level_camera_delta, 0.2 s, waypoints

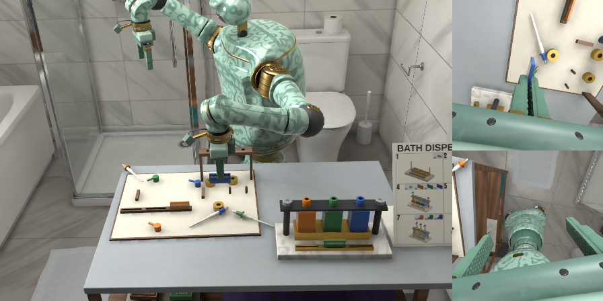R -326 709 1798, 0 100 0, -39 0 92, 110. L -45 833 1215, 0 100 3, 0 -3 100, 4. Base. Camera 1032, -2 53 85, 100 3 0

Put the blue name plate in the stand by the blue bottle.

R500500500 L552500482500500499496 B500500500
